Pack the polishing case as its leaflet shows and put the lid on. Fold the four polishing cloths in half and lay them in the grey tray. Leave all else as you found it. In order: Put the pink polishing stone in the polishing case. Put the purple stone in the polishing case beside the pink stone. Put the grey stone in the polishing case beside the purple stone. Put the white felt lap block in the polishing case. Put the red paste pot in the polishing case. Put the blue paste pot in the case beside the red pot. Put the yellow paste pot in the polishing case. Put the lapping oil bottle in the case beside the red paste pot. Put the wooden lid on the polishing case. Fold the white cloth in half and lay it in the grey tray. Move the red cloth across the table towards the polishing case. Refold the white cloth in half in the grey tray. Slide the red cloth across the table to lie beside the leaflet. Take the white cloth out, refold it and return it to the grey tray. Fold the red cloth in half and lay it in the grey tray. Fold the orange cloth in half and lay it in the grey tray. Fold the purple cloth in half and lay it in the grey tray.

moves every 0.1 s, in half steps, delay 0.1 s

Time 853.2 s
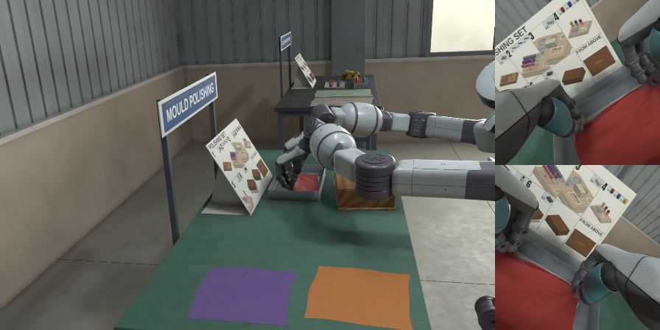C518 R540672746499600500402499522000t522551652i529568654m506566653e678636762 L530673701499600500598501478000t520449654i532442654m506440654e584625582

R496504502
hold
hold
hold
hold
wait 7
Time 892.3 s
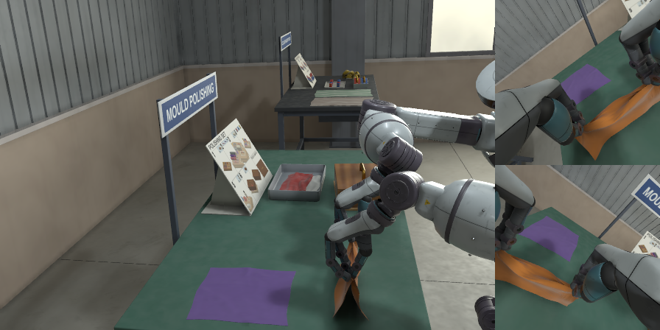C518 R561654550499600501403499526000t519550654i530560654m505560654e604600658 L549654505499600500596501473000t520455651i531445652m506443653e667621432

R486460549e513466548 L487460550
R483468556498498499500 L485466556498498499500
R482472561 L485472563
R485480563500498500500 L484478565
R484480565 L484480565
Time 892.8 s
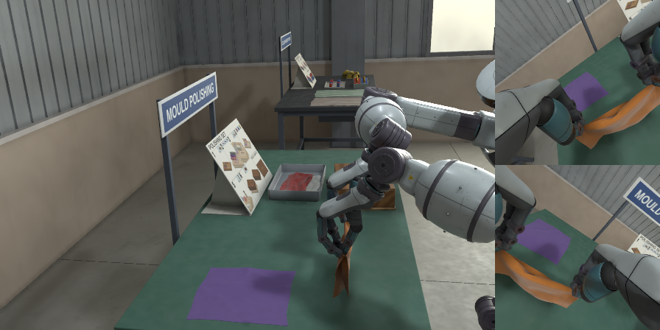C518 R558645563499600500403499525000t519550654i530560654m505560654e607592669 L546645518499600500597500475000t520455651i531445652m506443653e656619436

R484482565e516492558 L485482563e451486524
R484480565e518490559 L486482566
R484480565e519490557 L486478566502498501500
R486482566 L487482567
R486484566501498498500 L489482565
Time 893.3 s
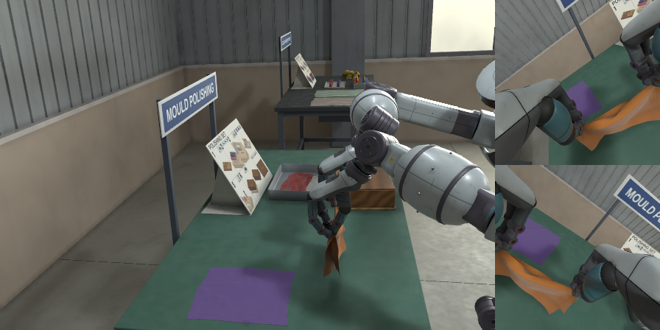C518 R554640579499600500403499524000t519550654i530560654m505560654e611590684 L542640534499600500597501476000t520455651i531445652m506443653e642616442

R489484565 L490486566
R490486566 L492488568
R496490568e525500559 L496490568
R498492569e528498561 L499490568
R501492569500500500500e529500559 L503492568
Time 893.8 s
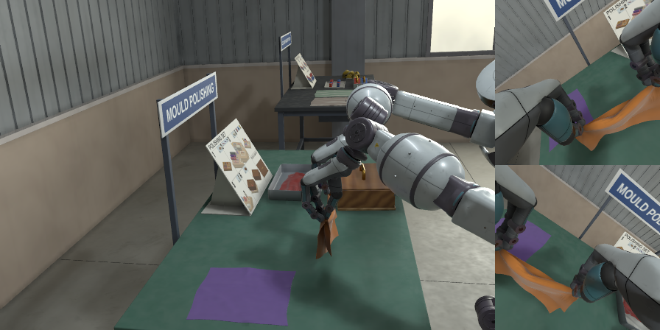C518 R551637596499600500403499523000t519550654i530560654m505560654e616591698 L540637550499600500597501476000t520455651i531445652m506443653e629614450

R503494568e529506559 L505494569500498500500
R505498569e532504559 L505498569
R503496568 L505496569
R505498569 L505498569
R503496568500498500500 L505496569e459486542
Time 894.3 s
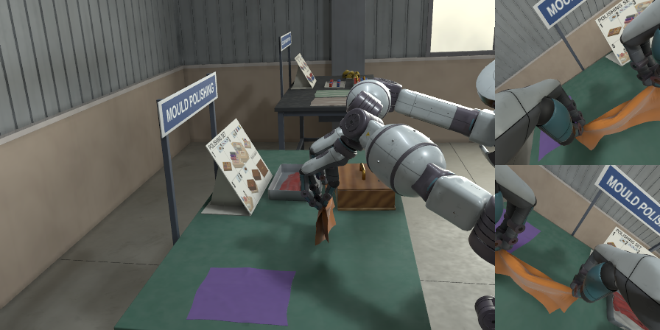C518 R552635613499600500403499523000t519550654i530560654m505560654e624591713 L541635568499600500597501477000t520455651i531445652m506443653e618612460

R505496569 L505496569e460484543
R505498569e532524552 L506496568e458484546
R505496569e533524550 L506496568e458488549
R503498568e538516551 L506498568e458490549
R503496568 L505498569e461488553
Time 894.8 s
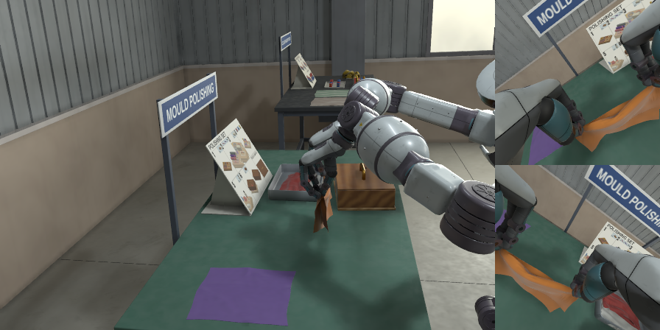C518 R553635631499600500402499522000t519550654i530560654m505560654e632596726 L543634585499600500597501477000t520455651i531445652m506443653e608608471

R504496564 L506496565e464488551
R503498541 L505498542500498500500
hold
R501500498
hold
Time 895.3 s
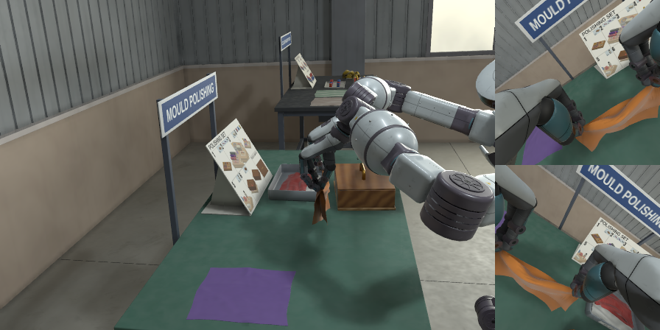C518 R554634642499600500402499522000t519550654i530560654m505560654e639598735 L544634596499600500598501478000t520455651i531445652m506443653e601606481

hold
R502500528 L502498528
R505500555 L505498555
R507498573 L510498573
R510500573e548510543 L512498574e467484558
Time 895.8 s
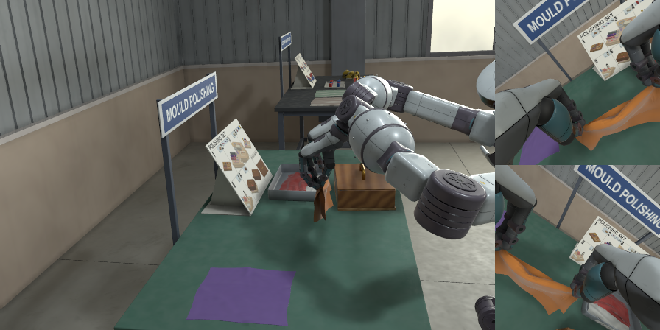C518 R555634648499600501403499522000t519550654i530560654m505560654e642599738 L544634602499600501598501478000t520455651i531445652m506443653e598606485

R511498568e549508542 L512498570e470484557
R513498565e549508539 L513498565e473486559
R513500565e549512539 L515502566e477490557
R513502568e550514537 L513502568
R513502568e549512534 L513502568
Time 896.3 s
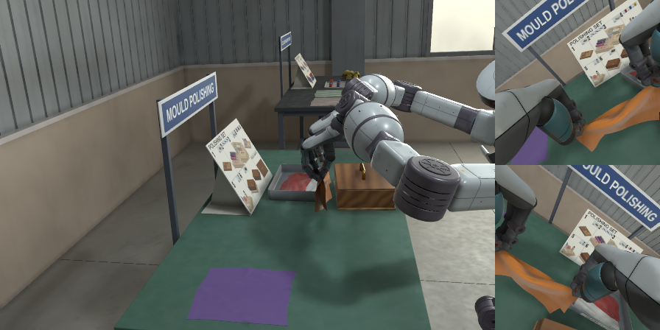C518 R557634665499600500403499522000t519550654i530560654m505560654e654601748 L547634619499600500598501478000t520455651i531445652m506443653e591603499

R516502567e549512532 L515500566
R515500566e550508530 L516500567
R515500566 L516500567
R515500566498498499500 L515500569
R515502569 L513500568
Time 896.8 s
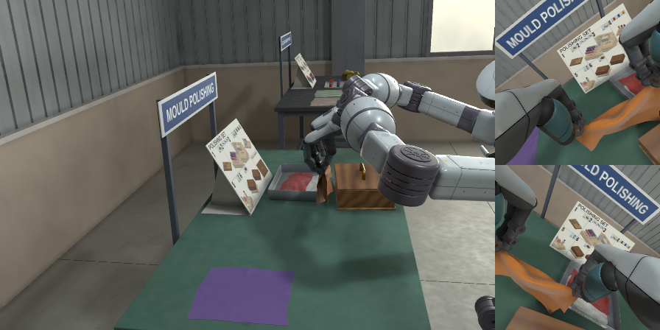C518 R561634682499600500402499522000t519550654i530560654m505560654e667604756 L551634636499600500598501478000t520455651i531445652m506443653e586600515

R515502569 L513502568e488490562
R515500566 L515502566
R516500565e548504519 L516500567
R515500566 L516500567
R515500569 L516502567
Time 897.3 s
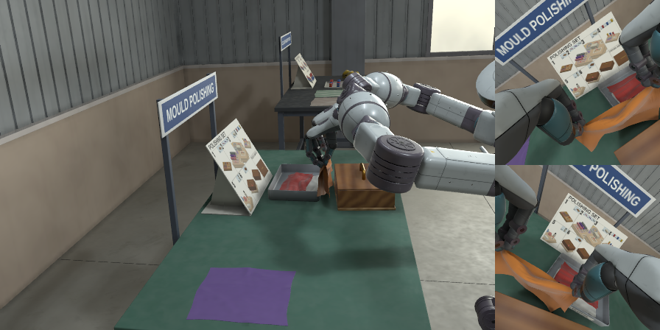C518 R565634699499600500402499521000t519550654i530560654m505560654e679608762 L555634653499600500598501478000t520455651i531445652m506443653e583599531

R513502568 L516502567
R515502566 L515502566e499492565
R515502566 L515500566e501488564
R516500567 L515500566e503488566
R516500567 L516500567
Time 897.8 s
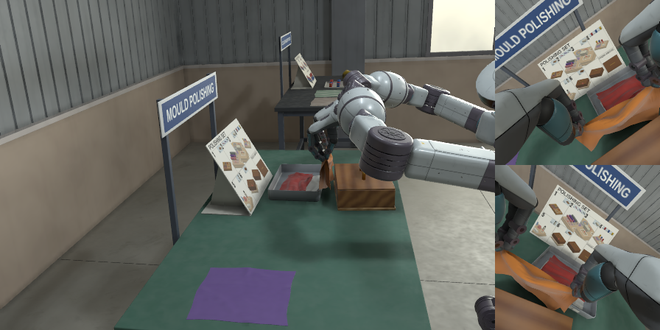C518 R568634716499600500402499521000t519550654i530560654m505560654e691610766 L558634670499600500598501478000t520455651i531445652m506443653e582597547

R516502567 L516502567
R516508565 L516508565
R515512562 L515514562
R515518555 L517520556e507506553
R515528545 L515528545e506504541
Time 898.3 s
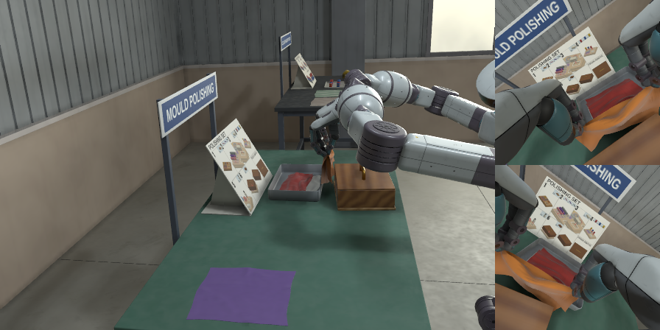C518 R572636732499600500402499521000t519550654i530560654m505560654e701613769 L562636686499600500598501478000t520455651i531445652m506443653e583597564

R512532535 L512532535
R508534520 L508534520
R503536510 L505538511
R500534503 L500530503
R502526501 L500526500
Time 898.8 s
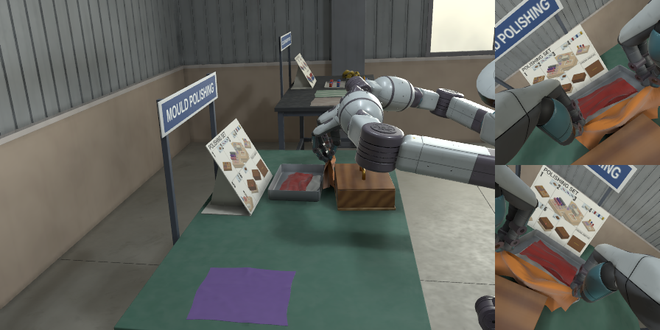C518 R575644738499600500402499521000t519550654i530560654m505560654e707616770 L565644692499600500598501478000t520455651i531445652m506443653e584600571

R503520500 L501520498
R501514498 L501514498
R500508500 L500506500
hold
hold
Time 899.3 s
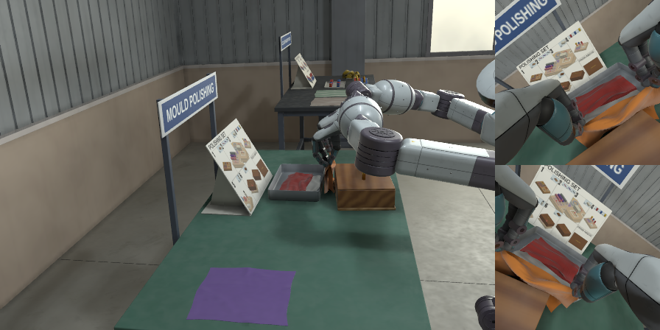C518 R575648738499600500402499522000t519550654i530560654m505560654e709617770 L565648692499600500598501478000t520455651i531445652m506443653e583603571

hold
L500500500
hold
hold
hold
hold
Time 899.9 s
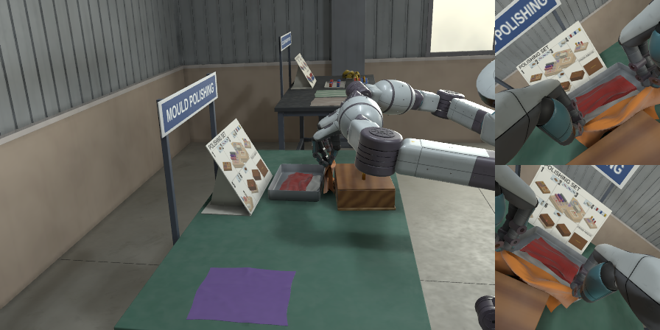C518 R575648738499600500402499522000t519550654i530560654m505560654e709617770 L565648692499600500598501478000t520455651i531445652m506443653e583603571

hold
R494500501 L496500499
R489500502 L492500501
R483502503e484490499 L483502503
R481502503 L479502505
R474502506 L474502506e500500503
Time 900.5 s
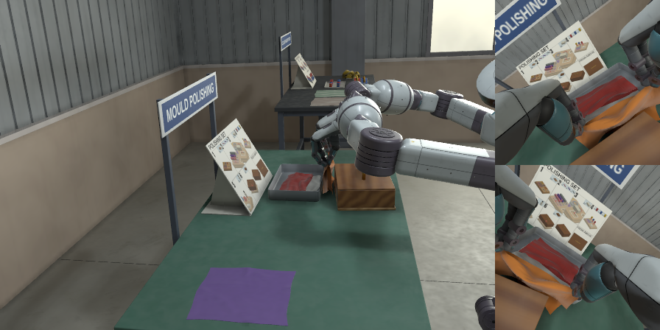C518 R573648739499600500402499522000t519550654i530560654m505560654e707617770 L563648693499600500598501478000t520455651i531445652m506443653e583603571

R471502507 L471502507e502494504
R468506507 L468506507
R468504507 L468506507
R471512507 L469510505
R470508508 L470508508
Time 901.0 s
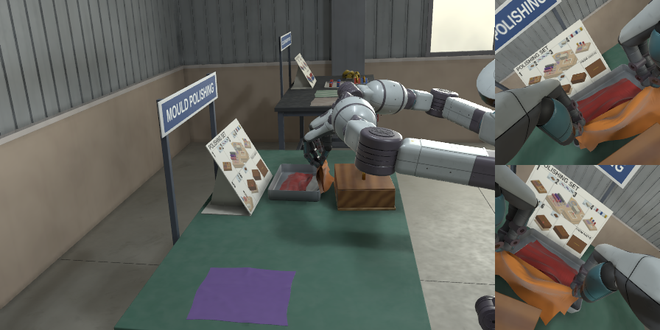C518 R566649740499600500402499522000t519550654i530560654m505560654e701615769 L556649694499600500598501478000t520455651i531445652m506443653e584604573

R470510508 L470510508
R471510507 L471510507
R469510505 L471510507
R469510505 L471510507
R471510507 L471512507
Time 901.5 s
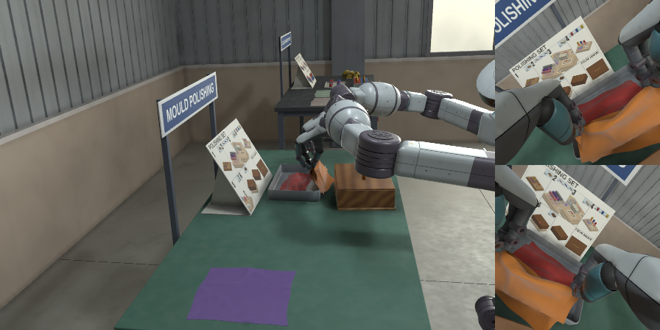C518 R558651742499600500402499521000t519550654i530560654m505560654e695616767 L548651696499600500598501478000t520455651i531445652m506443653e584606575

R471512507 L469512505
R471512507 L471510507e501502508
R471512507 L471512507e501502508
R469512505 L471512507e501504508
R471512507 L471512507
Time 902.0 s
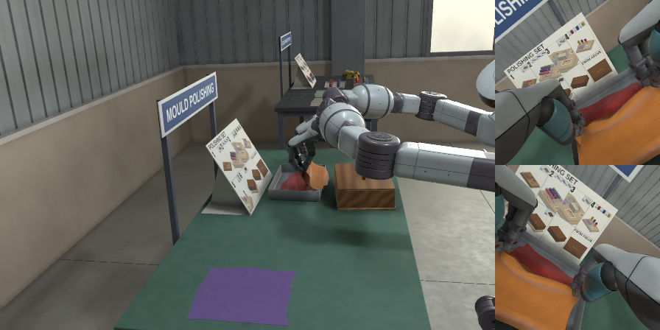C518 R551654744499600500402499522000t519550654i530560654m505560654e688617766 L541654698499600500598501478000t520455651i531445652m506443653e584608577

R471514507 L471512507
R472514505e480498493 L471514507
R475512504e480496493 L474514506
R479510505 L478512504
R483508503 L485508504
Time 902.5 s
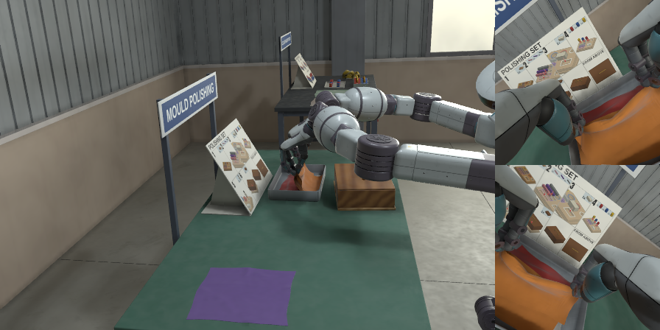C518 R544658745499600500402499522000t519550654i530560654m505560654e682617764 L534658699500600500598500478000t520455651i531445652m506443653e584610580

R488506504 L489506502
hold
hold
hold
hold
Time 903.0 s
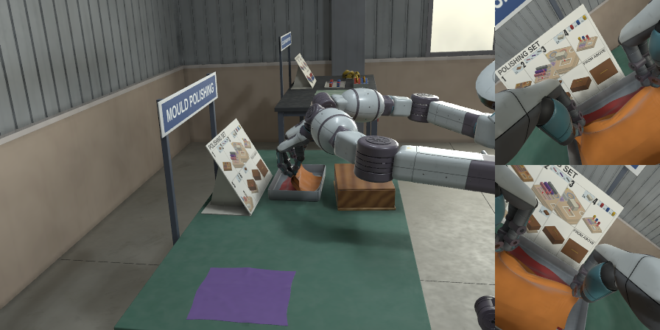C518 R541659746499600500402499522000t519550654i530560654m505560654e680618763 L531659700499600500598501478000t520455651i531445652m506443653e584611581

hold
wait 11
R497500500 L500500500500498500500
R492502501500498500500 L502500501
R486502502500496500500 L502500501500496500500
R483502503500494500500 L502500501500494500500
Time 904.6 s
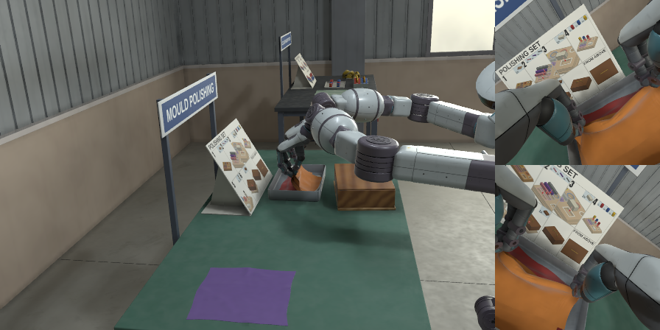C518 R540659746499600500402499521000t519550654i530560654m505560654e680618763 L531659700499600500598501479000t520455651i531445652m506443653e585611581

R479502505500494500500 L503500502500494500500
R478504504500492500500 L503500502500494500500
R478504504500492500500 L503500502500494500500
R481502503500494500500 L502500501500494500500
R485500504500496500500 L502500501500494500500
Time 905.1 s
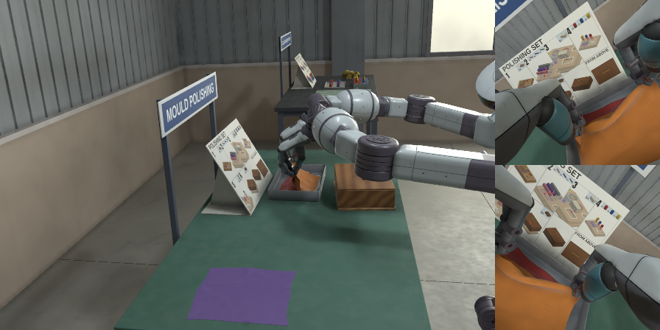C518 R535660747499600500401499515000t519550654i530560654m505560654e675619761 L532659700499600500599501484000t520455651i531445652m506443653e585611583

R489500502
hold
hold
hold
L502500501
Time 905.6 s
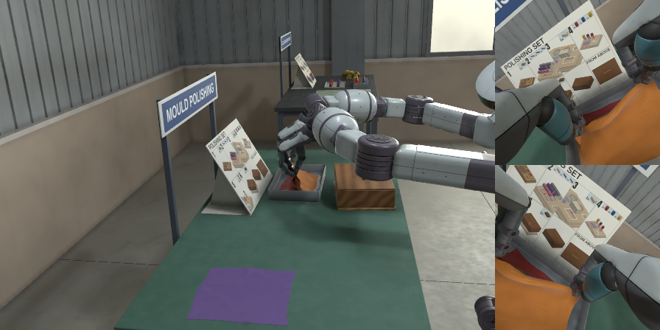C518 R534660747499600500401499514000t519550654i530560654m505560654e673619761 L532659700499600500599501487000t520455651i531445652m506443653e585611583

hold
R500500500500498500500
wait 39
R503498500500502500500
R506494499 L500500500500502500500e501490498
R510490500500504500500 L500500500500504500500e500492500
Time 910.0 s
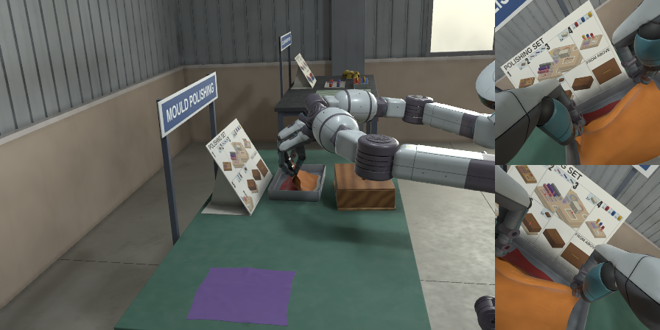C518 R534660747499600500401499514000t519550654i530560654m505560654e673619761 L532659700499600500599501486000t520455651i531445652m506443653e585611584

R513488499500504500500 L500498500500504500500
R517488497500506500500 L501502498500506500500
R518484495500506500500 L498500499500508500500
R521482495500506500500 L498500499500508500500
R522484496500508500500 L500500500500508500500
